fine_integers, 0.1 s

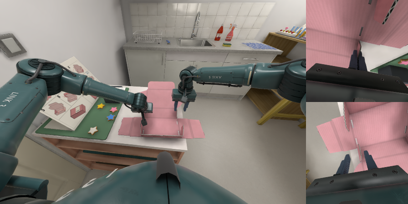R 520 -106 106, -4 0 -100, -5 100 0, 42. L 527 105 52, 50 2 -87, -6 100 -1, 2. Base. Head 6 43. Camera 111 8 532, 72 7 -69, 10 -100 0
52028,-10583,10591,814,-31038,-14,4226,52717,10454,5152,-750,26198,117,182,0,0,0,997,7579

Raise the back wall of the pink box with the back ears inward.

52083,-10585,10072,811,-31039,-16,4226,52130,10447,5205,-716,24805,132,125,-1,15,0,990,7575
